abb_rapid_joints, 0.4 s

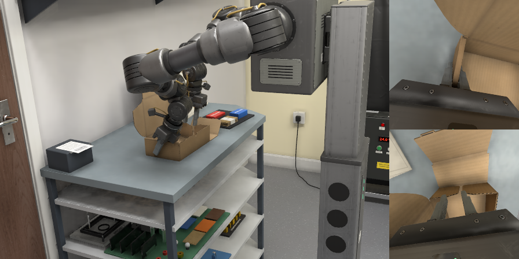R joints 86 23 -112 101 -65 -17 78, 515 -172 76, 16 -1 -99, -99 3 -16, 34. L joints 73 8 -110 92 -60 -49 -14, 540 51 27, 53 -3 -85, -7 -100 0, 10. Torso joints 805. Base. Camera -297 1376 628, 43 -84 -32, -90 -44 -5
T_ROB_R: MoveAbsJ [85.7,22.7,-112.4,100.6,-65.2,-16.9,78.3], vmax, fine, tool0;
T_ROB_R: g_MoveTo 33.7;
T_ROB_L: MoveAbsJ [72.9,8.0,-110.2,92.5,-60.5,-49.0,-14.1], vmax, fine, tool0;
T_ROB_L: g_MoveTo 9.8;
Set_torso [805.1];
Set_base [0.0,0.0,0.0];

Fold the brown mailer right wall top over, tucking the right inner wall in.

T_ROB_R: MoveAbsJ [90.0,27.6,-113.3,101.1,-64.5,-6.8,53.0], vmax, fine, tool0;
T_ROB_R: g_MoveTo 13.7;
T_ROB_L: MoveAbsJ [72.4,8.7,-112.0,93.8,-57.9,-53.6,-14.2], vmax, fine, tool0;
T_ROB_L: g_MoveTo 9.3;
